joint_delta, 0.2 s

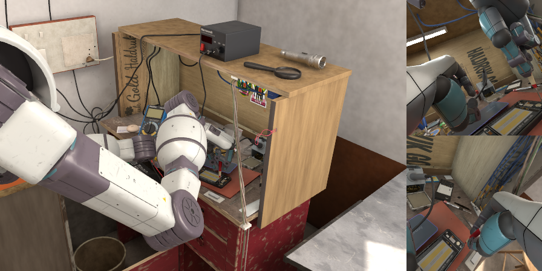R joints 55 10 -51 88 -5 -111 97, 734 -20 855, 8 0 -100, 54 -84 4, 0, tips 21 44 153, 24 70 155, 9 56 79. L joints 28 21 -26 90 -24 -8 55, 790 97 827, 69 -31 -65, -65 11 -75, 0, tips 24 -45 133, 27 -72 136, 9 -54 92. Torso joints 527. Base. Camera -74 -853 1592, 58 66 -47, 76 -65 3

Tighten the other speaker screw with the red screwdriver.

R502540483543534557434500t503513496i502487495m500500500 L500500499501499498499500t500500500i500500500m500500500 B500500500
